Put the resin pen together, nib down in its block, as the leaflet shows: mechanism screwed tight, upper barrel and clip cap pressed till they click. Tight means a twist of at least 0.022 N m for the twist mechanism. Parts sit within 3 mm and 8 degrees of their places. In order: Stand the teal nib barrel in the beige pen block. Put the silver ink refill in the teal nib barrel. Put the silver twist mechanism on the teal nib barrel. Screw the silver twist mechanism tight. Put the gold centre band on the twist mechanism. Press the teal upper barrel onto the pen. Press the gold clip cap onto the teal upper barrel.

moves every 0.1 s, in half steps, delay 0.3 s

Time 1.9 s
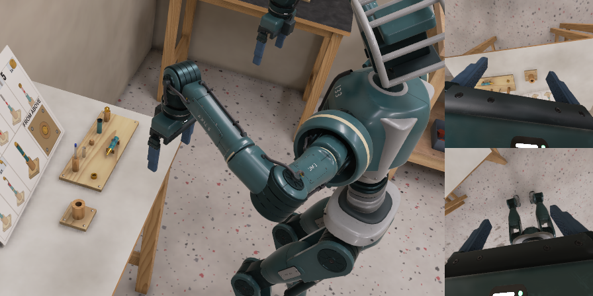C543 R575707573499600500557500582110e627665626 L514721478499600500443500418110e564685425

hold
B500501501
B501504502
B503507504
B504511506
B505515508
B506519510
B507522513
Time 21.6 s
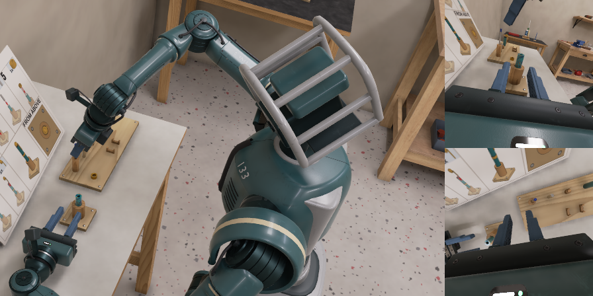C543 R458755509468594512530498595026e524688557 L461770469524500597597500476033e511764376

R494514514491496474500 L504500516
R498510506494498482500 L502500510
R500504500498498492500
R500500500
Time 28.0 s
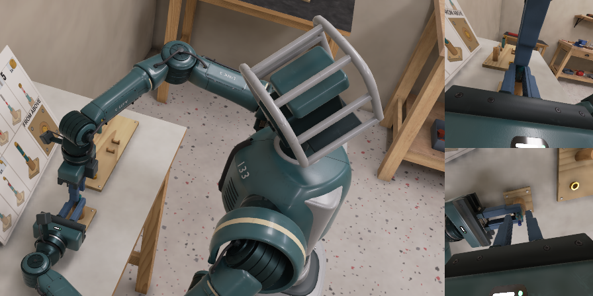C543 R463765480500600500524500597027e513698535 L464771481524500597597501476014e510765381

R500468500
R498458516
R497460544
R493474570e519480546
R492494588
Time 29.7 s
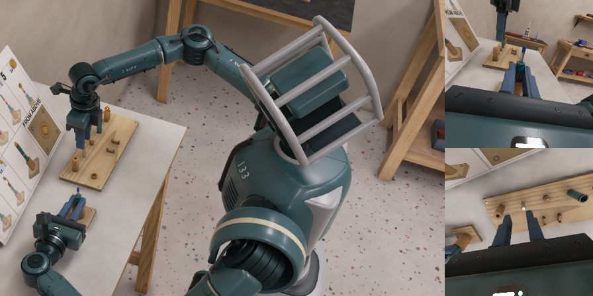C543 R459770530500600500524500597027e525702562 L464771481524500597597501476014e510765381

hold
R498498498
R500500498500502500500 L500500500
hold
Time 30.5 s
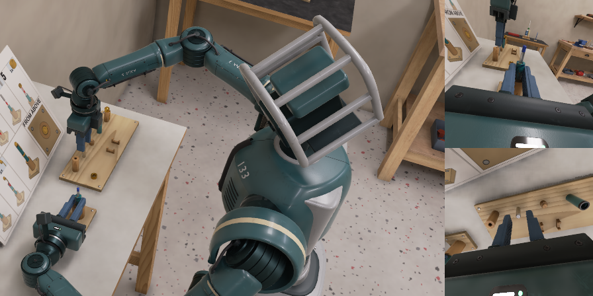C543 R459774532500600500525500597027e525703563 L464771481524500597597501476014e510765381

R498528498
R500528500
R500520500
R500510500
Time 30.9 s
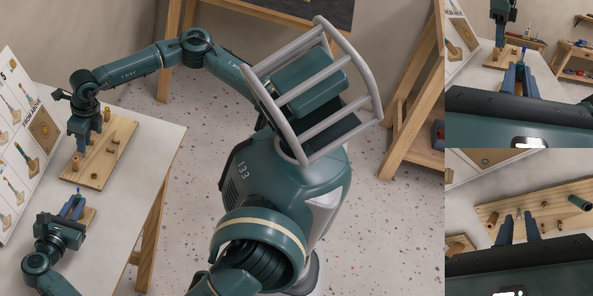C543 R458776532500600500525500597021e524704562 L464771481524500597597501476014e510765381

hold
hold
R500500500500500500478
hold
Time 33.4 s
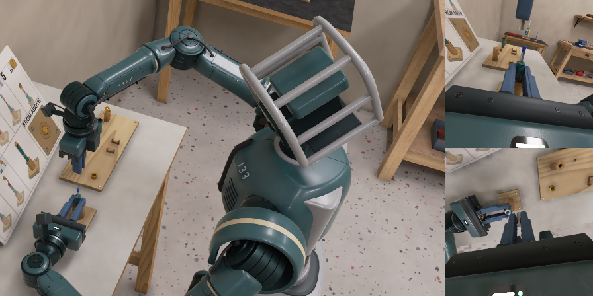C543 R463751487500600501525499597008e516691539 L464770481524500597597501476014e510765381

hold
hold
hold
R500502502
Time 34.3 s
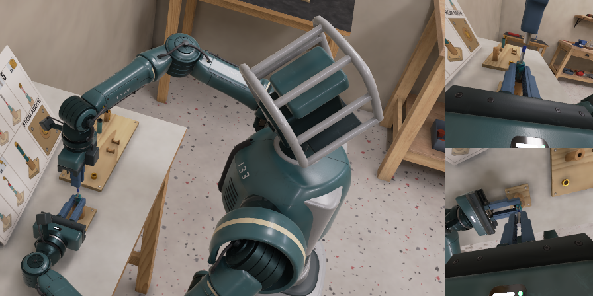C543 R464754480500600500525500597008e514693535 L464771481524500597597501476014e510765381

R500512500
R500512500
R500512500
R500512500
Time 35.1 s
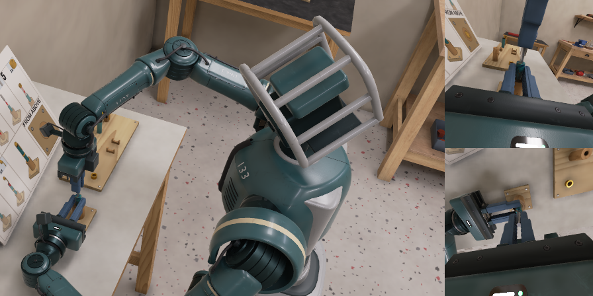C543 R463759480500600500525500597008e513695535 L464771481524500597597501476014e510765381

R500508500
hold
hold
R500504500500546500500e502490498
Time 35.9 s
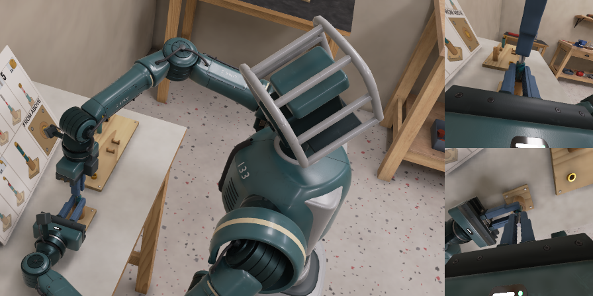C543 R464762480500600500546500589008e513696535 L464771481524500597597501476014e510765381

R500504500500616500500e504480494
R500504500500616502500
R500504500502616502500
R500504500500616500500
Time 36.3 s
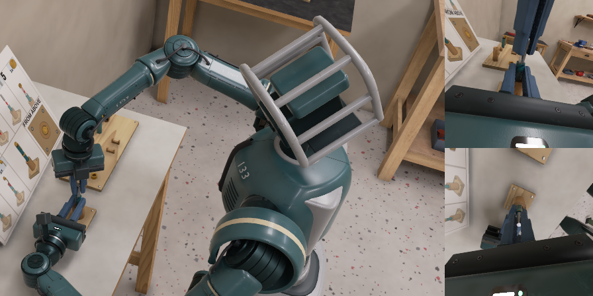C543 R464762480501600500596499527008e514693534 L464771481524500597597501476014e510765381

R500504500500614500500
R498504500502616502500
R498504500502614502500e504478484
R498504500500616502500
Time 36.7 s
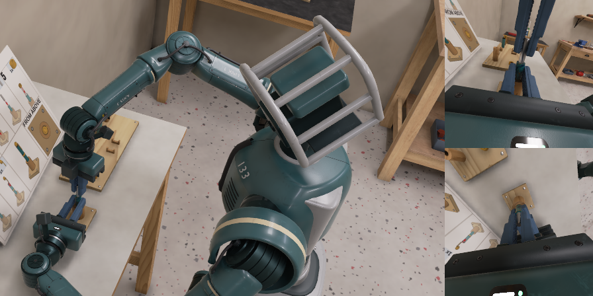C543 R464762480501600500585499447008e514689532 L464771481524500597597501476014e510765381

R498504500502616502500
R498504500502616500500
R498504500502614500500e506478478
R498504500502616502500
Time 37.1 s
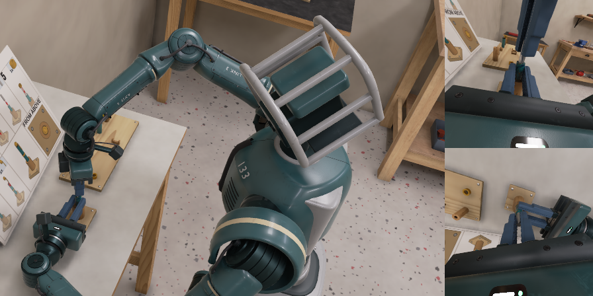C543 R464762480500600500517500402008e515685530 L464771481524500597597501476014e510765381

R498504500502616502500e504486486
R496504502502616502500
R496504502502616500500e500502498
R498504502502614500500
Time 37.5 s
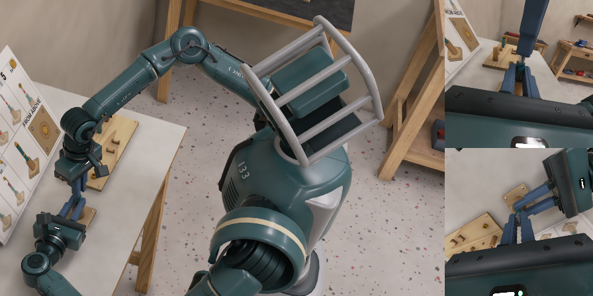C543 R464762480500600500439500421008e516680526 L464771481524500597597501476014e510765381

R498504502502608500511
R498504502502570502500
R498502500500528502500 L500500500
hold
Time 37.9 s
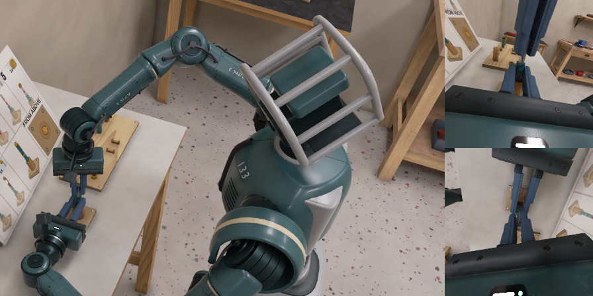C543 R464762480500600500400500491008e516679525 L464771481524500597597501476014e510765381

R500498500500492500500
R500500500500454498500
R500500500500412498500
R500500500500390500500
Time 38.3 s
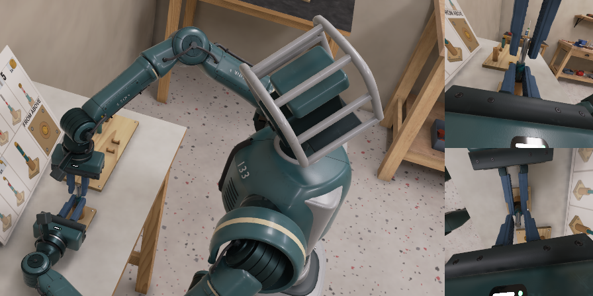C543 R464762480500600500401500512019e517678523 L464770481524500597597501476014e510765381

R500500500500386500500
R500500500500384500500
R500500500498386500500
R500500500498386500500
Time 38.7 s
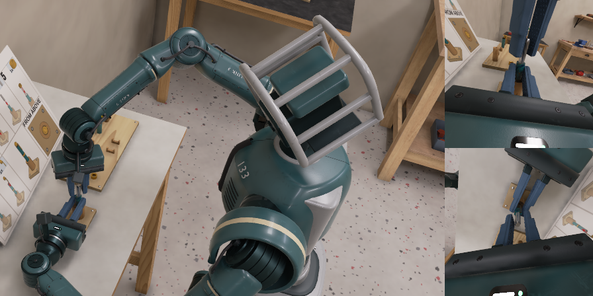C543 R464762480500600500413500452019e516681526 L464770481524500597597501476014e510765381

R500500500500386500500
R500500500500388500500
R500500500500386498500
R500500500500386498500
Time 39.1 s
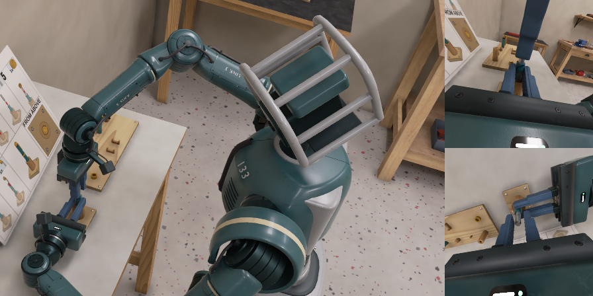C543 R464762480500600500478500403019e515686530 L464771481524500597597501476014e510765381

R500500500500386500500
R500500500498386500500
R500500500498388500500e500510508
R500500500500386500500
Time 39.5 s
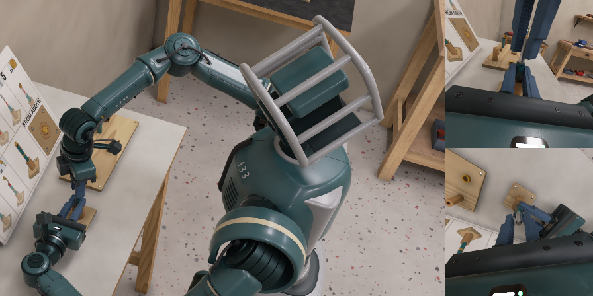C543 R464762480500600501558500418019e514690532 L464771481524500597597501476014e510765381

R500500500500386500500
R500500500500384498500
R500500500500386500500
R502500500500386500500
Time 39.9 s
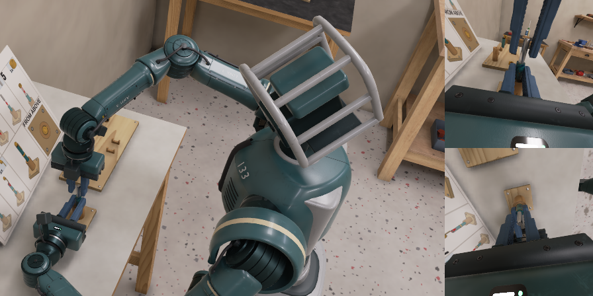C543 R464762480500600500599500487019e514693534 L464771481524500597597501476014e510765381

R500500500500386500500
R498500500498386498500
R500500500500394498500
R500500500500432500500e500500500
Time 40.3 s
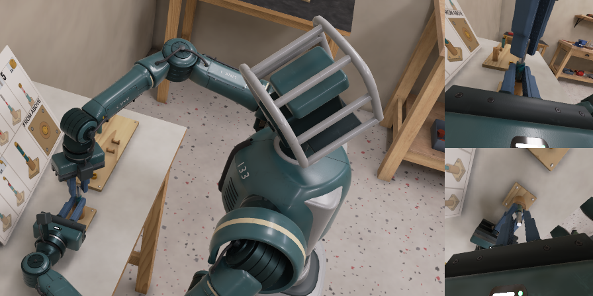C543 R464762480500600500576500565019e513696535 L464770481524500597597501476014e510765381

R502500500500474500500
R500500500500496500500
hold
hold
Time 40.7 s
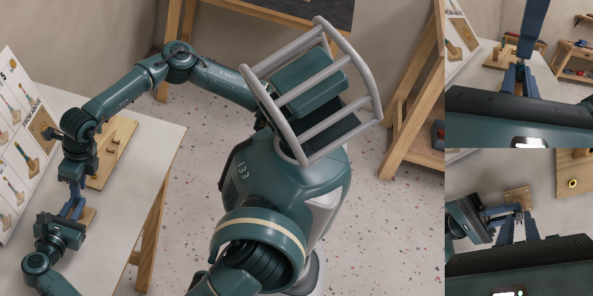C543 R464762480500600500525500597019e513698536 L464770481524500597597501476014e510765381

R500500500500500500480
hold
hold
hold
R500500500500508500500
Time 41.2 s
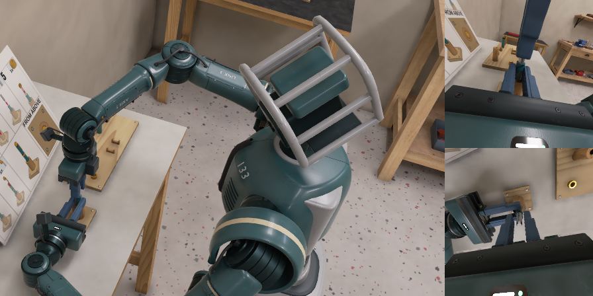C543 R464762480500600500524500597017e513698536 L464771481524500597597501476014e510765381

R500500500500548500500
R500500500500588500500
R500500500500610500500
R500500500500614500500
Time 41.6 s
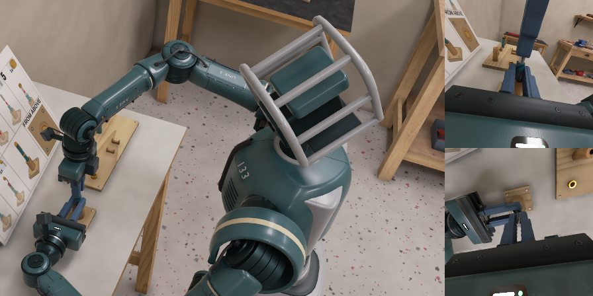C543 R464762480500600500526500596008e513698536 L464771481524500597597501476014e510765381

R500500500502614500500e502484494
R500500500502614502500
R500500498500616502500
R500500500500614502500
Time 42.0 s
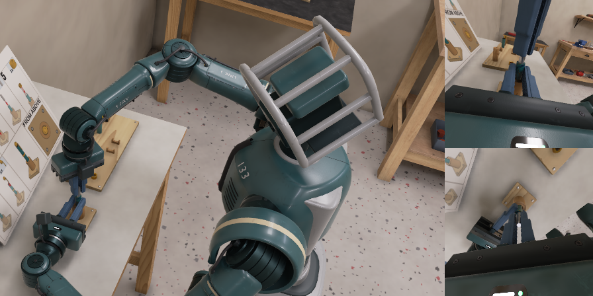C543 R464762480500600500584500555008e513697535 L464770481524500597597501476014e510765381

R498500500500612500500e502484492
R498500500500612500500
R498500500502614502500
R498500500502614502500
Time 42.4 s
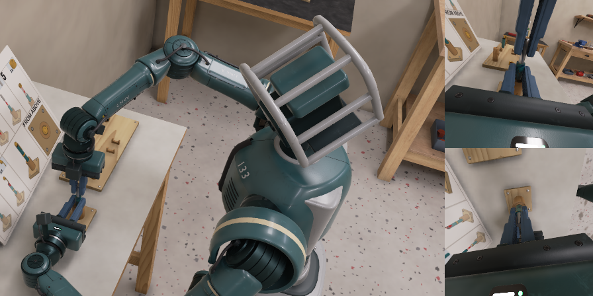C543 R464762480500600500597500474008e513693534 L464771481524500597597501476014e510765381

R498500500502614502500e502480486
R496500500500614502500
R496500500500612502500
R496500502502614502500
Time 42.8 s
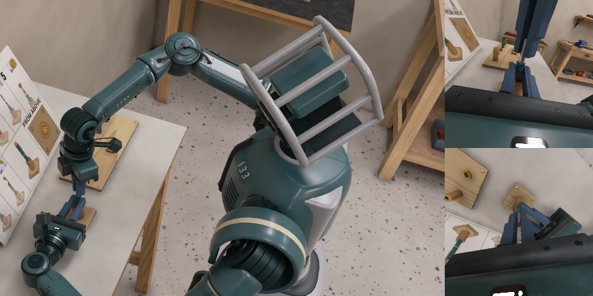C543 R464762480500600500547500412008e514690533 L464771481524500597597501476014e510765381

R496500502502614500500e506476482
R496500502502616502500
R496500502502616502500
R498500504502606502511
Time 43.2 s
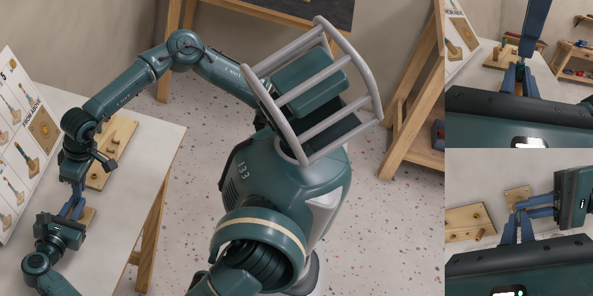C543 R464762480500600500467500406008e515686530 L464771481524500597597500476014e510765381

R498500504502570500500
hold
R500500500500504500500
R500500500500492502500
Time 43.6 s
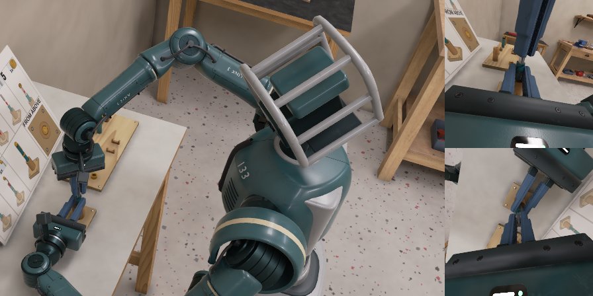C543 R464762480500600500408500460009e516681527 L464771481524500597597501476014e510765381

R500500500500454500500
R500500500500410500500
R500500500500390500500
R500500500500388500500
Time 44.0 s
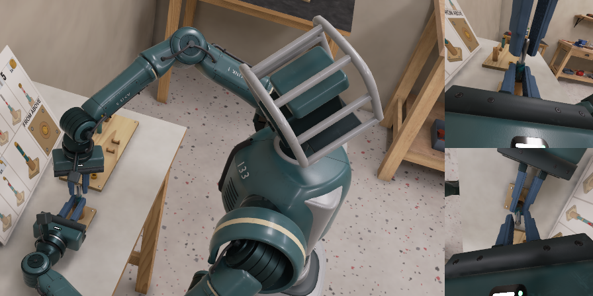C543 R464762480500600500405500470019e516681526 L464770481524500597597501476014e510765381

R500500500498386498500
R500502500500386498500
R500502500500386500500
R500500500498384500500
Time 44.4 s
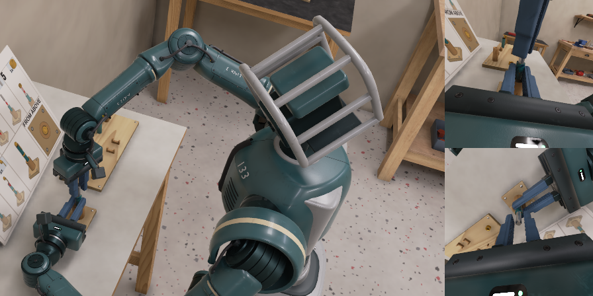C543 R464762480500600500448500414019e515685530 L464771481524500597597501476014e510765381

R500500500498386500500e498512508
R498500500500386500500
R500500500500386500500
R500500500500388500500
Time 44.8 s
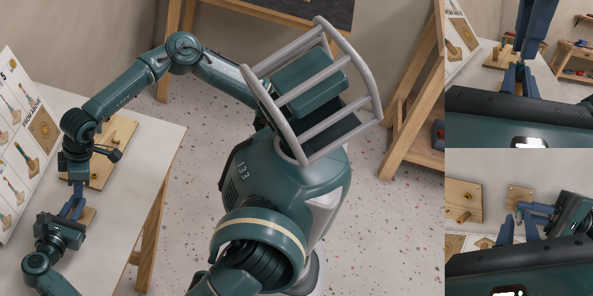C543 R464762480500600500529500404019e514690532 L464771481524500597597501476014e510765381

R500500500500386500500
R500500498500386498500
R500500500500386498500
R500500500498386500500
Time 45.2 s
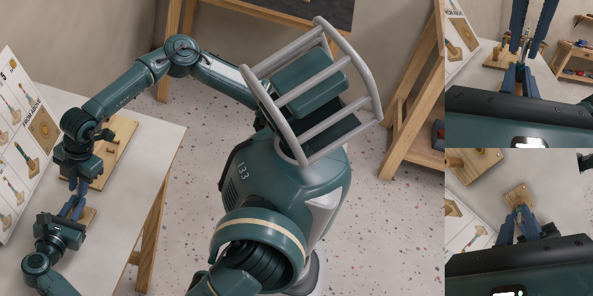C543 R464762480500600500590500457019e514693534 L464771481524500597597501476014e510765381

R500500500498386500500e500508506
R500500500500386500500
R500500500500384500500
R500500500500386498500
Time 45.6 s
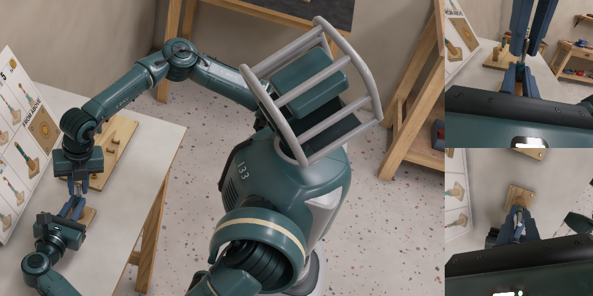C543 R464762480500600500593500538019e513696535 L464771481524500597597501476014e510765381

R500500500500386498500
R500500500500386500500
R502500500500386500500
R500500500500394500500
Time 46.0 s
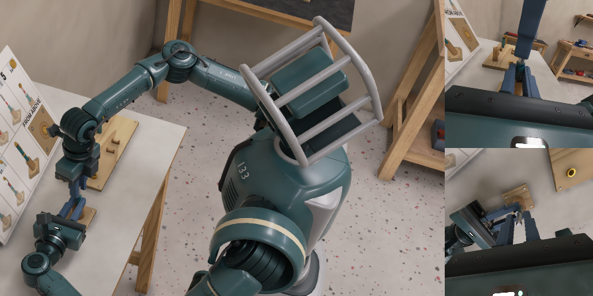C543 R464762480500600500534500594019e513698536 L464771481524500597597501476014e510765381

R500500500500432500500
hold
R500500500500496500500
hold
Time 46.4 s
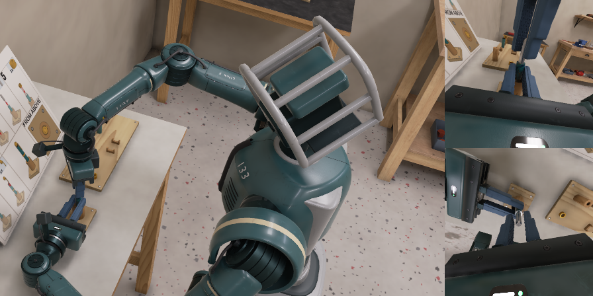C543 R464762480500600500455500589019e513701536 L464771481524500597597501476014e510765381

hold
R500502500500500500480
hold
R500500500
hold
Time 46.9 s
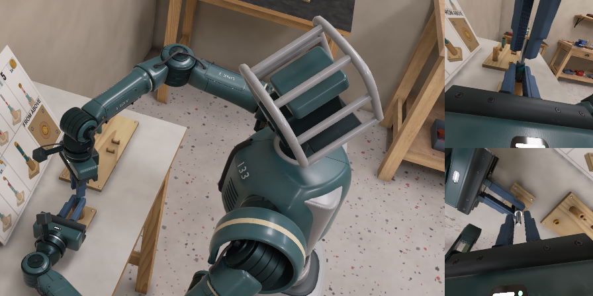C543 R464762480500600500445500583019e513701536 L464771481524500597597501476014e510765381

R500500500500508500500
R500500500500546500500e500488496
R500500500500588500500
R500500500500610500500
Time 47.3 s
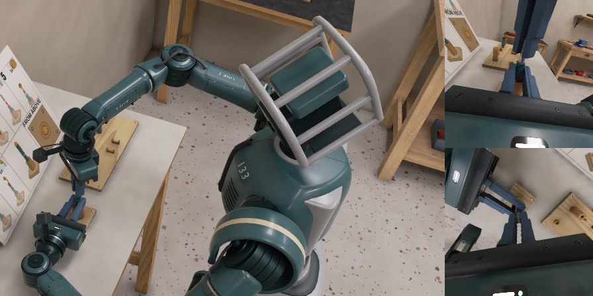C543 R464762480500600500445500583009e513701536 L464771481524500597597501476014e510765381

R500500500500614500500
R500500500500612500500
R500500500500612500500
R500500500502614500500
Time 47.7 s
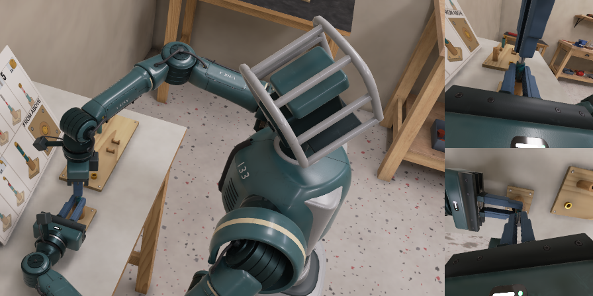C543 R464762480500600500495500600008e513699536 L464771481524500597597501476014e510765381

R500500500502616500500e502482494
R500500500500614502500
R500500500500614502500
R500500500500614500500
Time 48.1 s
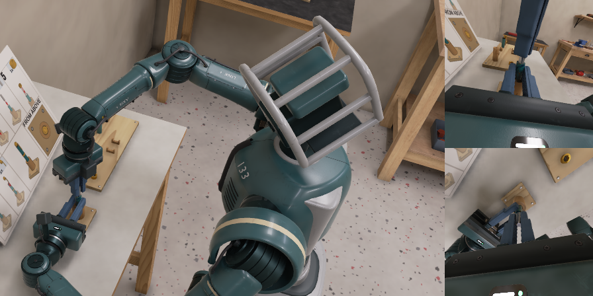C543 R464762480500600500571500571008e513698535 L464771481524500597597501476014e510765381

R498500500500616500500
R498500500502614500500e502484490
R498500500502614502500
R498500500502614502500
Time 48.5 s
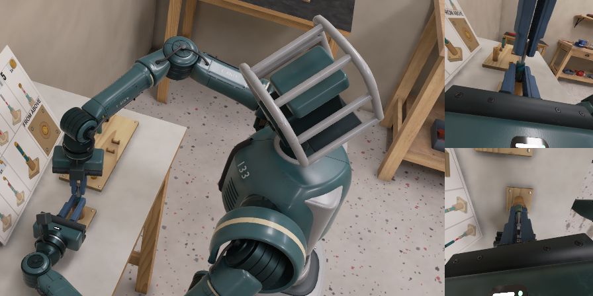C543 R464762480500600500600500495008e513694535 L464771481524500597597501476014e510765381

R498500500500612502500
R498500500502612502500e504478488
R498500500502616500500
R498500500502614500500
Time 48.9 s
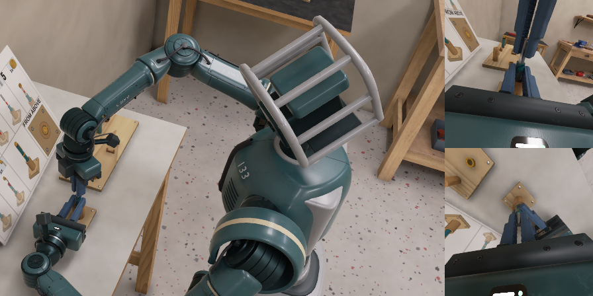C543 R464762480501600500563500423008e514691533 L464771481524500597597501476014e510765381

R498500502502614502500
R498500502502614502500
R498500502502612502500e506476484
R498500502502614500500
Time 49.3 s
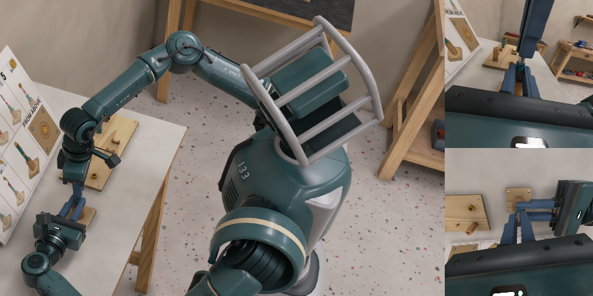C543 R464762480501600500485500401008e514687531 L464771481524500597597500476014e510765381

R498500502502614500500
R498500502502614502500
R498500504502606502500
R498500504502568500500
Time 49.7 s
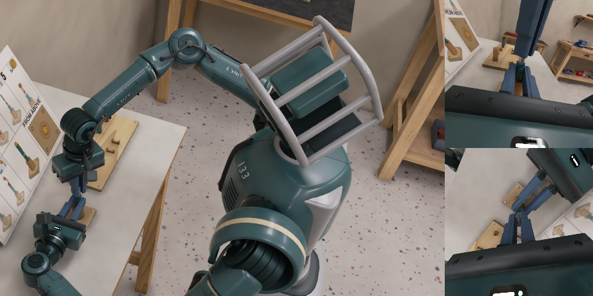C543 R464762480500600500417500444008e515683528 L464770481524500597597501476014e510765381

hold
hold
hold
R498500504500500500511
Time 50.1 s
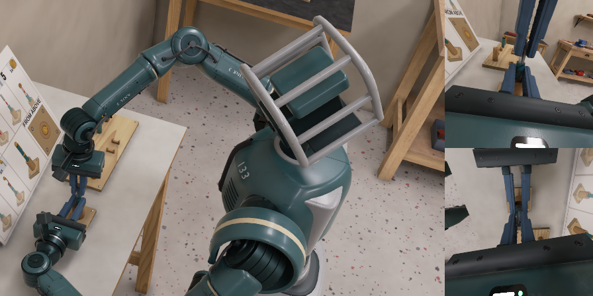C543 R464762480500600500401500511008e516680525 L464770481524500597597501476014e510765381

hold
hold
hold
R502500498502474500500
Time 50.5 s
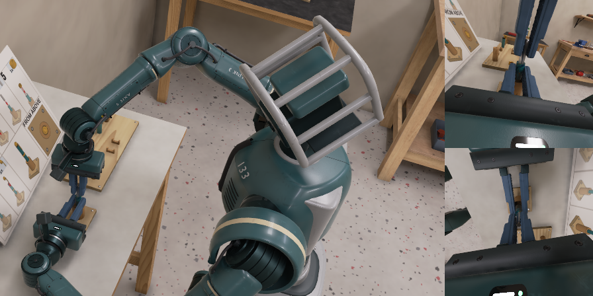C543 R464762480500600500401500513013e516680525 L464770481524500597597501476014e510765381

R502500498500430500500
R500502500500398500500
R500502502500388500500
R500500500498386500500
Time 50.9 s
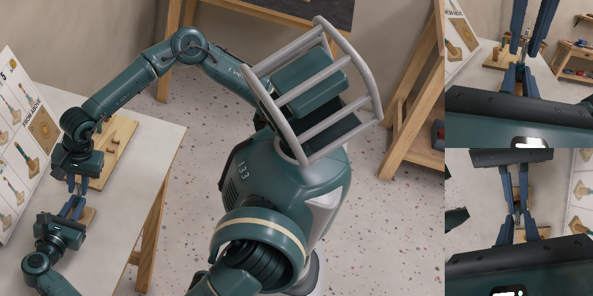C543 R464762480500600500400500507019e516680525 L464771481524500597597501476014e510765381

R500498500498384500500e496514512
R500500500500386500500
R500500500500386500500
R500500500500388500500
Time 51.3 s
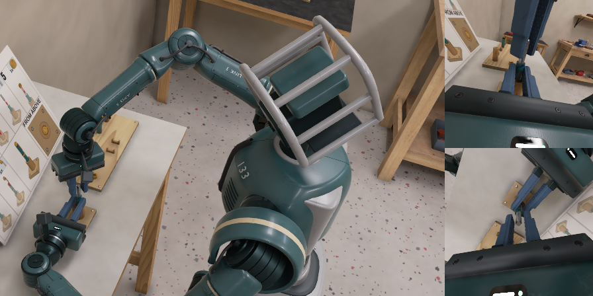C543 R464762480500600500425500434019e515684529 L464771481524500597597501476014e510765381

R500500500500386500500
R500500498500386500500
R500500500500386498500
R498500500498386498500
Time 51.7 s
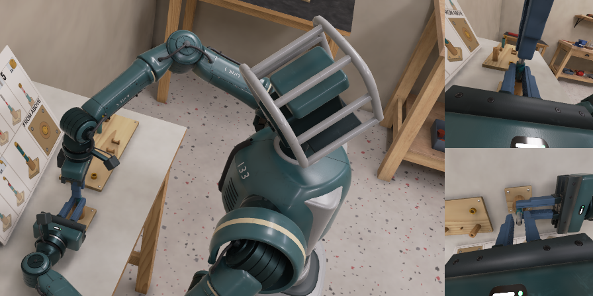C543 R464762480500600500498500400019e514688532 L464771481524500597597501476014e510765381

R500500500498386500500
R500500500500386500500
R502500500500386500500e498508502
R500500498500386500500
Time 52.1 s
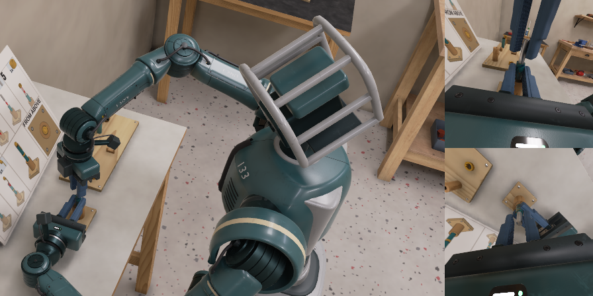C543 R464762480500600500573500432019e514692533 L464771481524500597597501476014e510765381

R500500500500386500500
R500500500500386498500
R500500500500388498500
R500500500498386500500
